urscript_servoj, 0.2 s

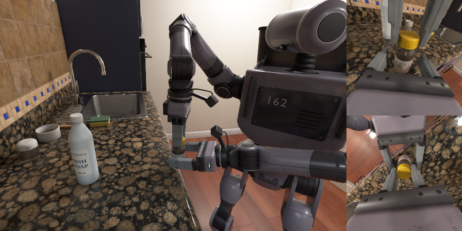R joints -29 147 26 105 136 -66 103, 420 -269 152, -1 1 -100, 94 34 0, 38. L joints 83 -6 -104 81 -15 -12 -78, 420 -272 93, 24 -95 -21, -97 -24 -1, 82. Torso joints 379. Camera 825 -37 425, -78 -49 -39, -54 84 3
servoj([-0.5004, 2.5628, 0.4591, 1.8352, 2.3776, -1.1561, 1.7973]) # right
rq_move(152) # right
servoj([1.4542, -0.0976, -1.8205, 1.4192, -0.2593, -0.2171, -1.3549]) # left
rq_move(32) # left
set_torso([0.379])

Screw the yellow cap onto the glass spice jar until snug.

servoj([-0.5001, 2.5631, 0.4605, 1.8343, 2.3767, -1.1576, 1.7936]) # right
rq_move(255) # right
servoj([1.4521, -0.0984, -1.8236, 1.4249, -0.2544, -0.2372, -1.3526]) # left
rq_move(0) # left
